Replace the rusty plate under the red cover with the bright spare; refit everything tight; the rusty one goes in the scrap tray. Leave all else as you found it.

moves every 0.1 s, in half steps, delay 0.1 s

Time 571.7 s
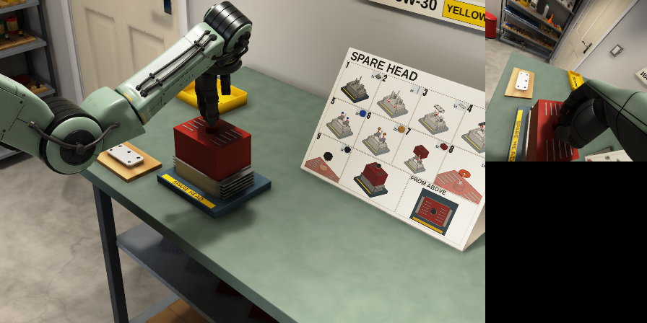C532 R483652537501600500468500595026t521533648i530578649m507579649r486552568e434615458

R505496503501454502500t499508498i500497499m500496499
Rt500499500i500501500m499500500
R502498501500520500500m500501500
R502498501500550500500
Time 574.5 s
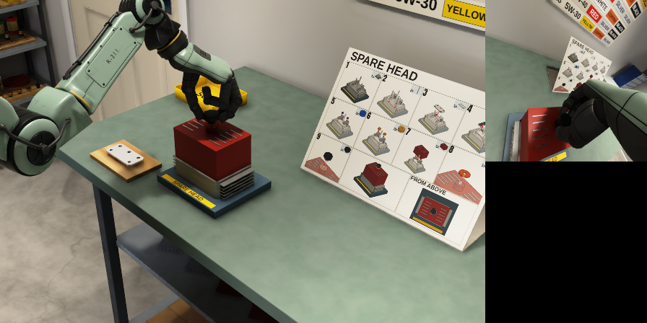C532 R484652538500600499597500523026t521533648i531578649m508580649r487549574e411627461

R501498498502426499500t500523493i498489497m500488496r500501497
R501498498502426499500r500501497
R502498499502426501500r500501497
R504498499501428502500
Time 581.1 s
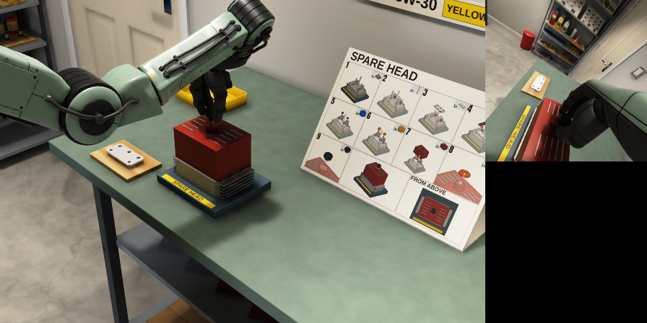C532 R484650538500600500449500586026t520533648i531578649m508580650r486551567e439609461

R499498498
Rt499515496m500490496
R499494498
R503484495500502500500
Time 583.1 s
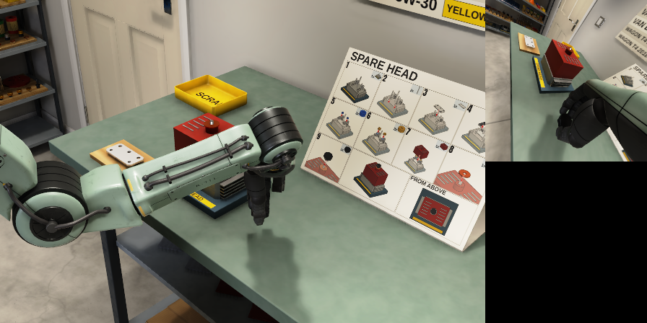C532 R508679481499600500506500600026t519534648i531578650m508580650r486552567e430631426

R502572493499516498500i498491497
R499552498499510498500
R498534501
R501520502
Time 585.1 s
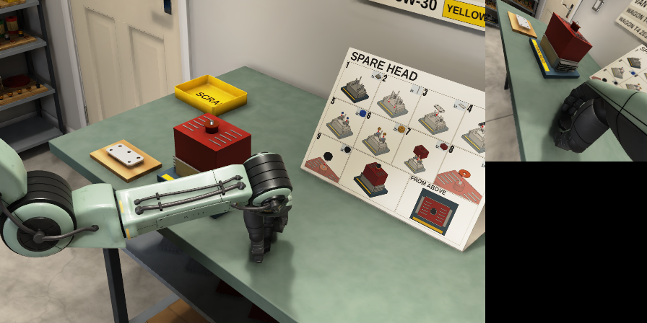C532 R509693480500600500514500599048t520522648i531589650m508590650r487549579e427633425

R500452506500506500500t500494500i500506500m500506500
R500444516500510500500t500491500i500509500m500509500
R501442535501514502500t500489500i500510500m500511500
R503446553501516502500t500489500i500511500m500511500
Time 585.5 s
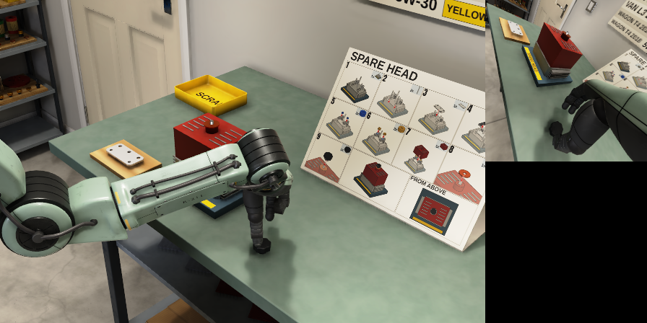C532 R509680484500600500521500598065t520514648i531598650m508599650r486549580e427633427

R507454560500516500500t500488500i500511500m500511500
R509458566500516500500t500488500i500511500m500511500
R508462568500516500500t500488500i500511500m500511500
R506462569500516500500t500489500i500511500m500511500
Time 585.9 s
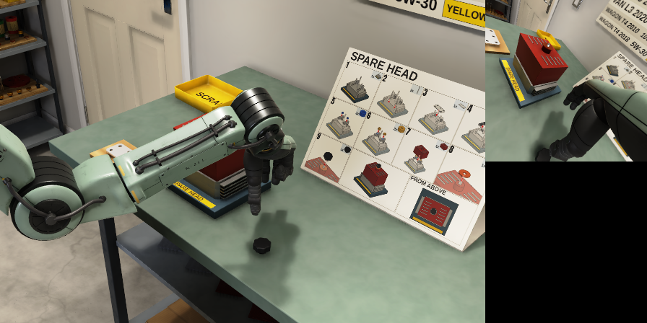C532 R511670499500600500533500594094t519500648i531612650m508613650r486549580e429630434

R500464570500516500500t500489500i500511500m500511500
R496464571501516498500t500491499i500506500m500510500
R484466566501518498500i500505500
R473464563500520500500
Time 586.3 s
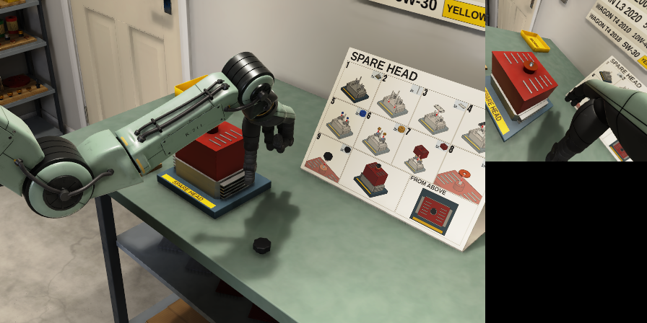C532 R509662514500600500546500589115t519487648i531623650m508625650r486549580e429627442

R459464556500520500500
R449464549500518500500i500501500
R440468540500518500500
R439468537500518500500
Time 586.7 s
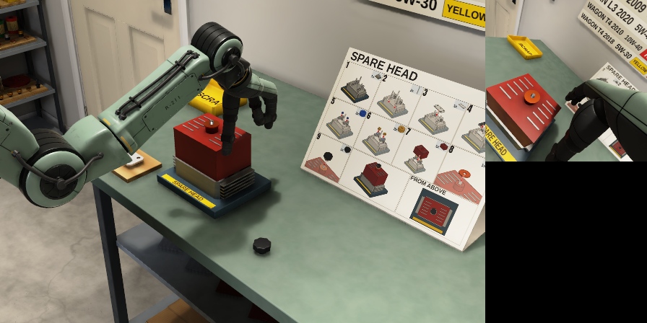C532 R499654525500600500559500581115t519487647i531626649m508626650r486549580e423629448

R441472536500518500500
R444478539500518500500
R455488541500514500500
R468496537500512500500
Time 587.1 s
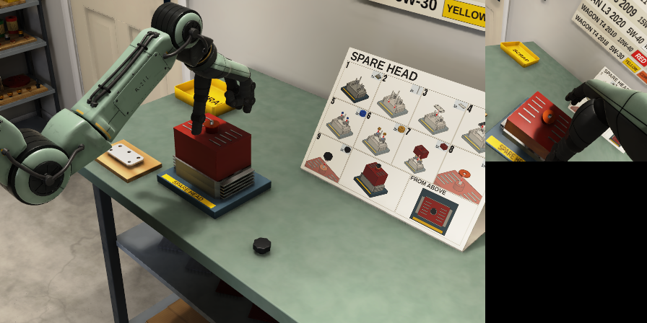C532 R487650534500600500569500573115t519487647i531625649m508626650r486549580e416630453

R482508525500510500500
R491514515500506500500
R497510505
hold
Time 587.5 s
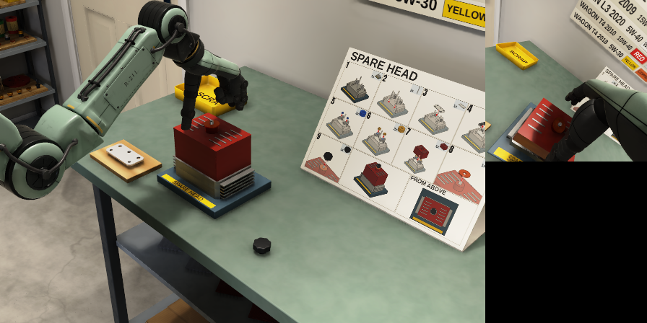C532 R484651538500600500573500569115t519487647i531625649m508626650r486549580e414630454

hold
hold
R498524499
R498546499t500502501i500498501m500498500
R498552499t500505501i500495501m500495500
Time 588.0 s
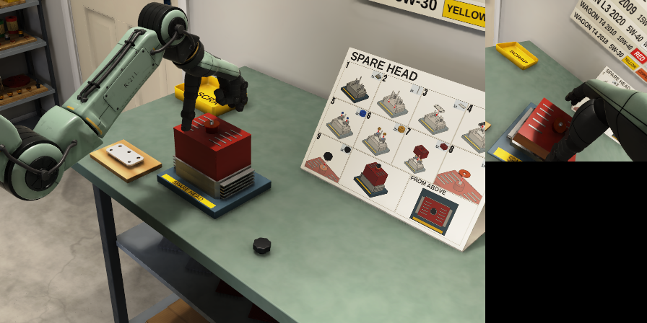C532 R484655538500600500572500569115t519487647i531625649m508626650r486549580e413631453

R499548498t500508501i500492501m500491500
R499536498t500510501i500491500m500490500
R500520500t500510501i500491500m500490500
R500510500t500498501i500497500m500495500
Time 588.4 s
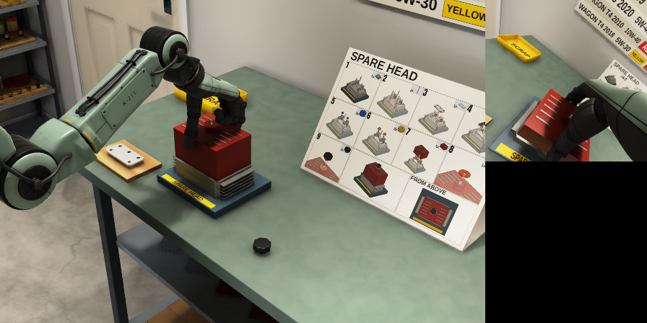C532 R484664538500600500572500569104t519492648i531616650m508616650r486549580e412633451

Rt500500501i500499500m500499500
Rt500507501i499494501m500494500r500500497
Rt501521504i499490502m500490500r500500496
Rt501525504i499488502m500488500
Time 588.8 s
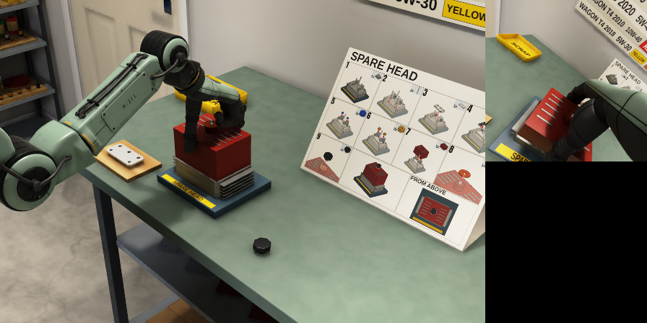C532 R484665538500600500572500569100t519494649i531613650m508613650r486549578e411633451

R500500500t501524503i499486501m500486499r500500497
Rr500500497
Rt500523503r500500497
Rr500501497
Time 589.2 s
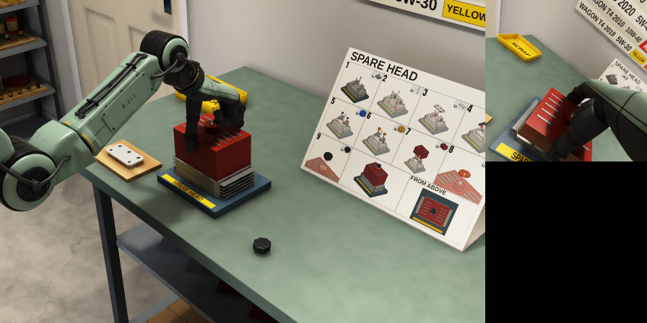C532 R484665538500600500572500569098t519496650i530613650m508613650r487549574e411633451

Rr500501497
hold
Ri500487501r500501497
hold
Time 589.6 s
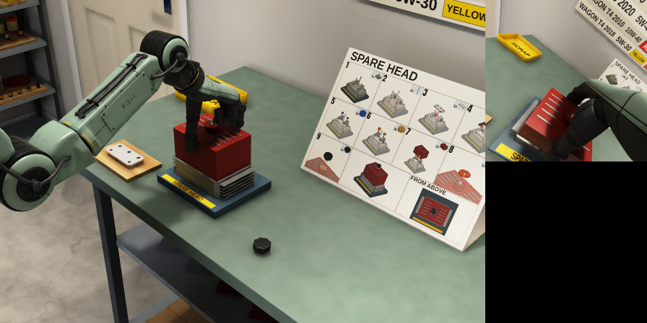C532 R484665538500600500573500569098t519496650i530613650m508613650r487550571e411633451

R500498500
R500488500r500501498
R500472500
R500446500500500500500
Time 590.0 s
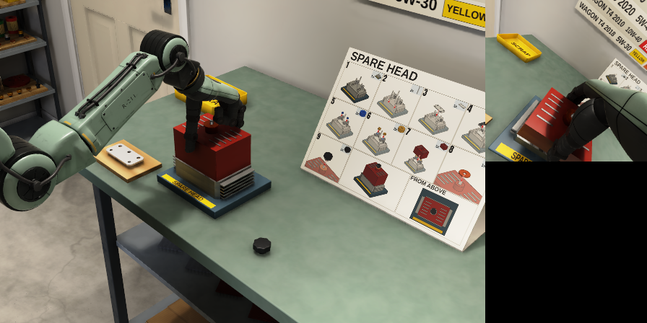C532 R484664538500600500573500569098t519496650i531613650m508613650r486551568e412633451

R500428500
R500416500
R500414500
R500426500
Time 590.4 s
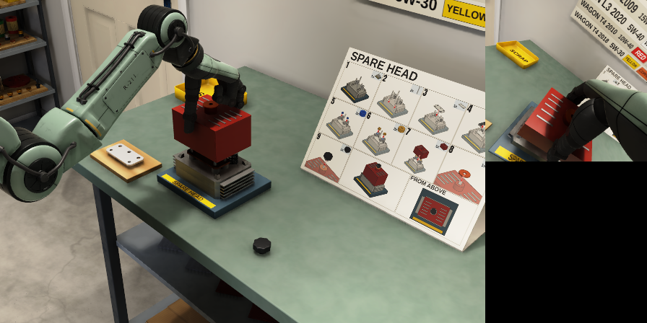C532 R484649537500600500573500569098t519496650i531613650m508613650r486551567e415629456

R499440502
R491450515
R484458533
R470472560
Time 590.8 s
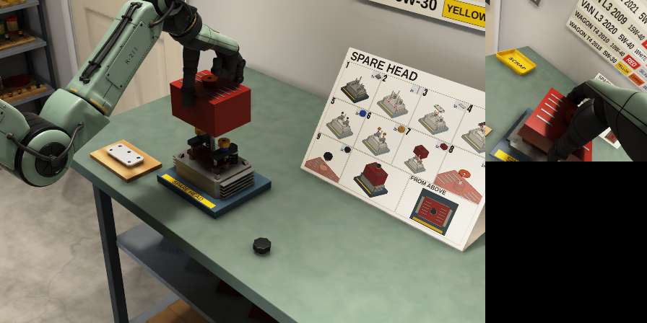C532 R483636540500600500573500569098t519496650i531613650m508613650r486551567e417624461

R461488579
R455498588
R455506588
R454516586
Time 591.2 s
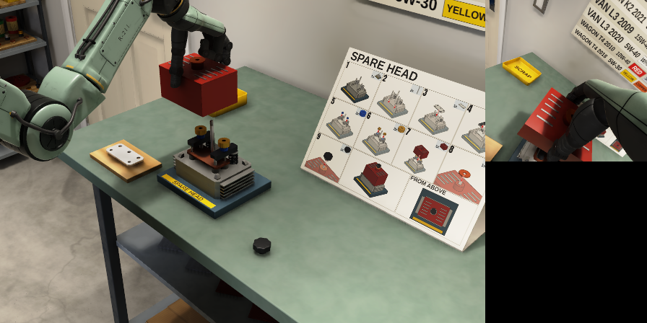C532 R474635557499600499573501569098t519496650i531613650m508613650r486551567e414618472

R455526582
R460542577
R464558567
R471572555
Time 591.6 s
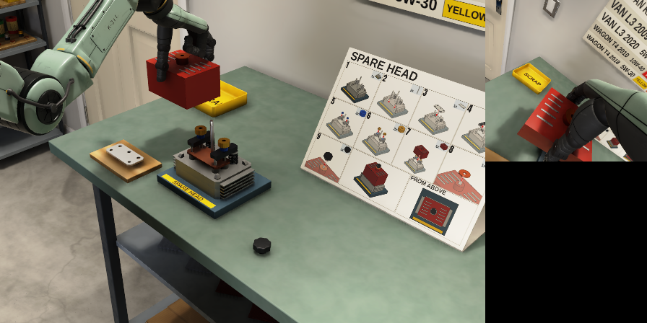C532 R465643575499600499573501569098t519496650i531613650m508613650r486551567e410613480

R478582543
R485590529
R491594519
R494592510
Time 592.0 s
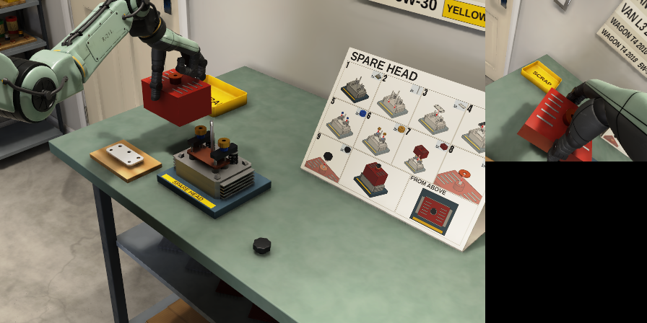C532 R460663584499600499573501569098t519496650i531613650m508613650r486551567e407611482

R497582505
R500562500
R502540499
R501522498
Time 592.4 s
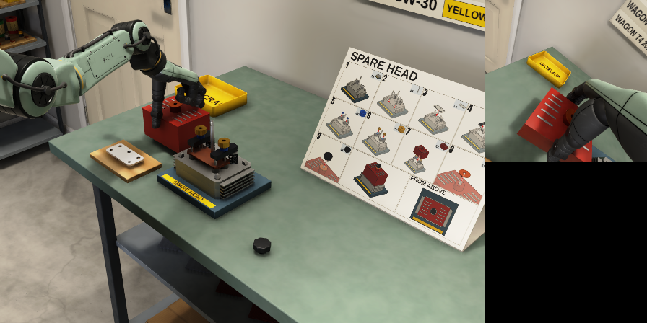C532 R459679586500600499572501569098t519496650i531613650m508613650r486551567e407609484

R501512498t501517503i499490501m500490500
R501506498t500506501i500497500m500496500
Rt500501500i500501500m500501500
Rt500501500
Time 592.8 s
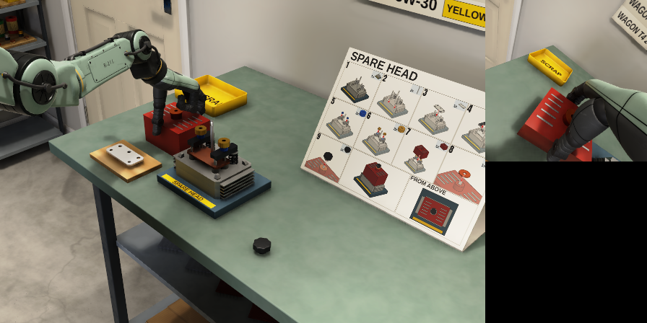C532 R460682586500600500573500569100t519494650i531614650m508613650r486551567e408609484

Rt500499500i500501500m500501500
Rm500501500
Rt500498499i500503500m500503500
Rt500497499i500509499m500509500r500499503
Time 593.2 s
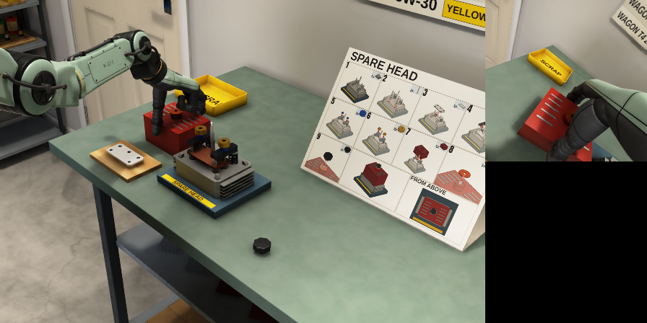C532 R460682586500600500573500569104t519493649i531616650m508616650r486551567e407609484

Rt500495499i500509499m500511500r500497507
Rm500508500r500497508
Rr500498508
Rt500499500r500500506
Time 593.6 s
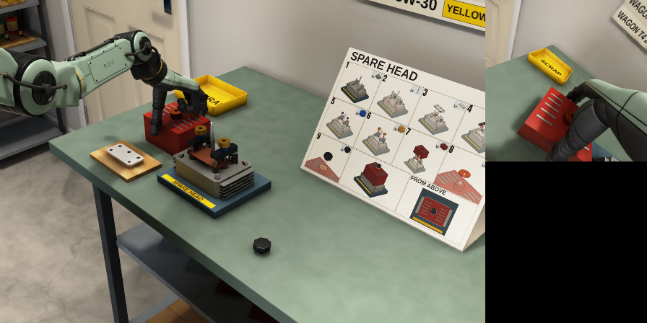C532 R460682586500600500573500569115t519488648i531625649m508626650r487548576e408609484

hold
hold
hold
R500482500
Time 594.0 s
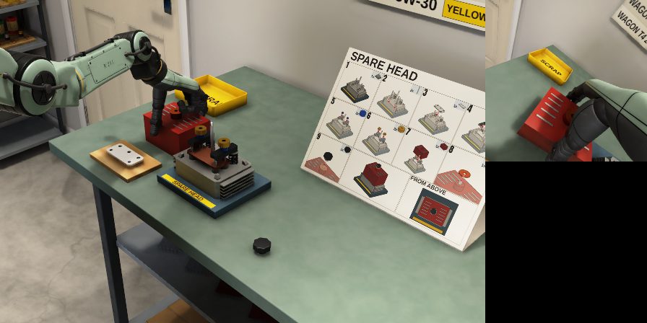C532 R460682586500600500573500569115t519487647i531625649m508626650r486548579e408609484

R500462500
R498452501
R499450498500502500500t500503501i499495501m500498500
R501458496500506500500t500507501i499492501m500495500
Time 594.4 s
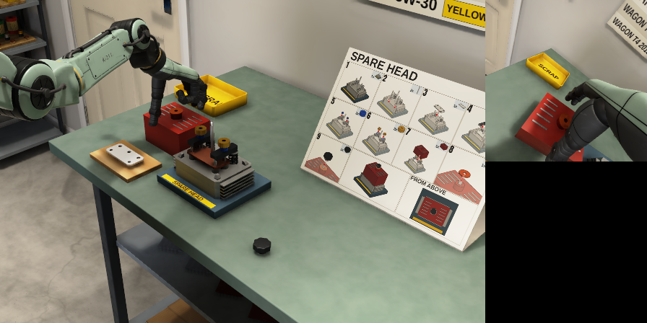C532 R460672586500600500573500568115t519488648i531624649m508626650r486548579e407611482

R504470491498510501500t500510501i500489501m500491500
R510472483498516501500t500511500i500490500m500490500
R518470473500520500500t500510500i500490500m500489500
R521470463500522500500t500510500i500490500m500489500
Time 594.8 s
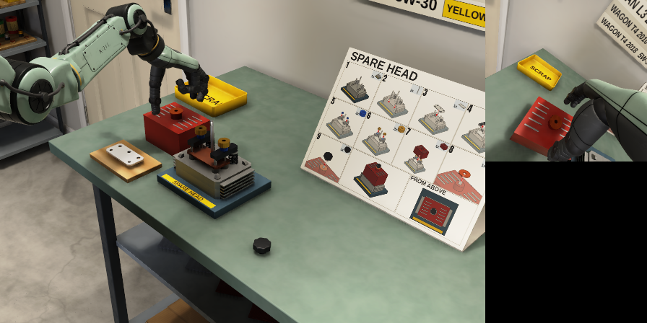C532 R462666582500600500580500559092t519501649i531610650m508614650r486548579e406613481

R524470458498524501500t500511500i500489500m500489500
R524472457498526501500t500511500i500489500m500489500
R525476454498526501500t500511500i500489500m500489500
R525478454498526501500t500510500i500490500m500489500
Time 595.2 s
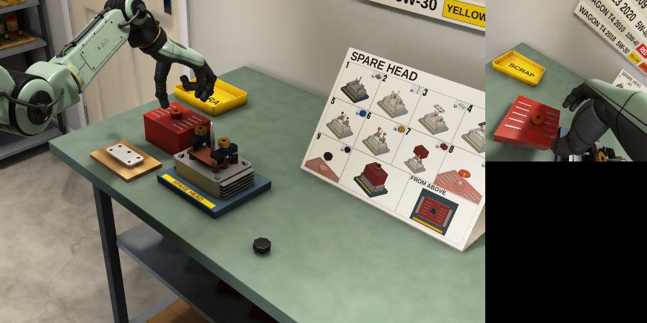C532 R467659572500600500590500543066t519513649i531596650m508600650r486548579e407616478

R525478454498526501500t500510500i500489500m500489500
R527480454498524501500t500509500i500489500m500489500
R527480454500524500500t500509500i500494500m500489500
R527482454499526498500t500507500i500496500m500495500
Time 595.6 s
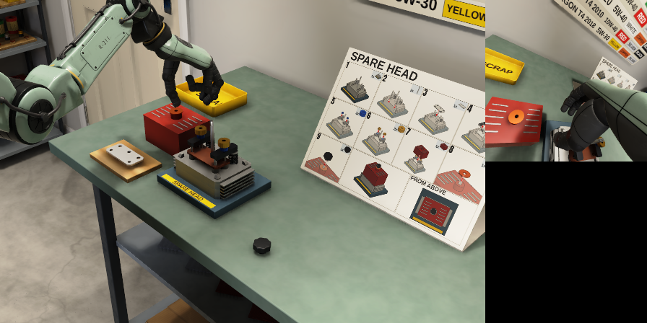C532 R473655562500600501597500525041t519525649i531584650m508587650r486548579e408619475

R527482452498526499500t500503500m500496500
R527482452498524501500t500499500m500499500
R527484452498524501500t501505499i500496499m500495499r500500499
R529484451498526501500t500502500i500500499m500499500r500500501
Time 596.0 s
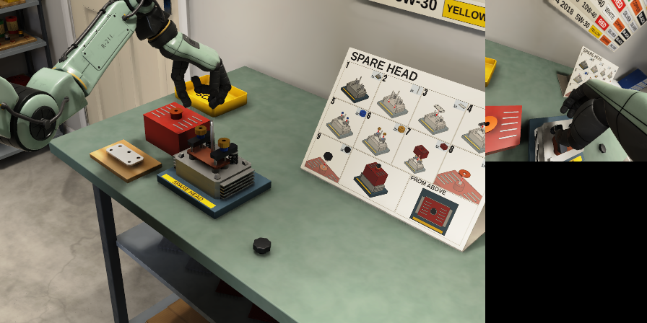C532 R479651551500600501600500505035t519528649i531582650m508583650r486548579e409620472

R527484454498526501500i500501500
R527486454498526501500r500500501
R527490452498524501500
R527492454500522500500
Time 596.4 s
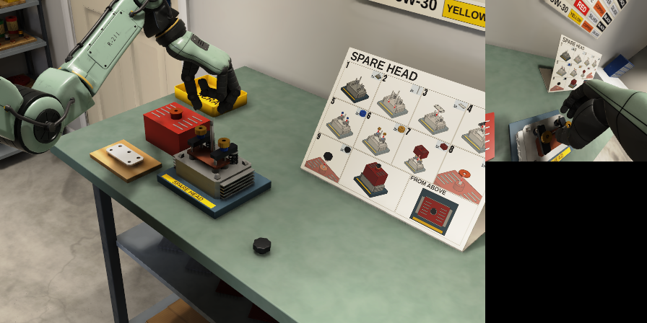C532 R485648540500600500599500486034t519530649i531583650m508582650r486548580e412620471

R524496457500522500500
R519504464498518501500
R516510473498514499500
R510514483498512499500
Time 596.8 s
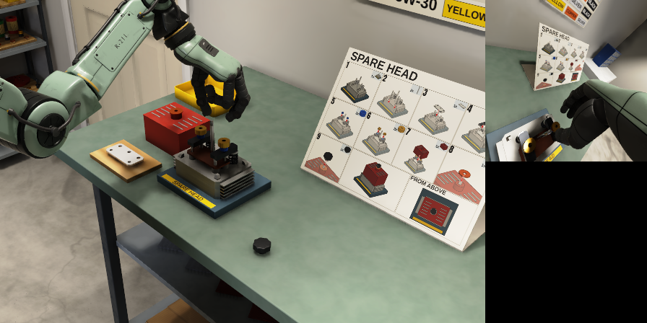C532 R489648533500600500596500473034t519530649i531583650m508582650r486548580e414620469

R504514493498510501500
R501508498
hold
hold
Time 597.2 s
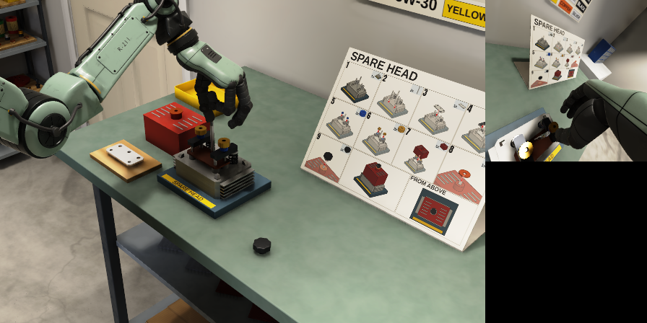C532 R490650531500600500595500468034t519530649i531583650m508582650r486548580e415620469

hold
R500524500t500499500i500501500m500502500
R500548500t500503500i500498500m500498500
R501554498t500506500i500495500m500495500
R500548500502500499500
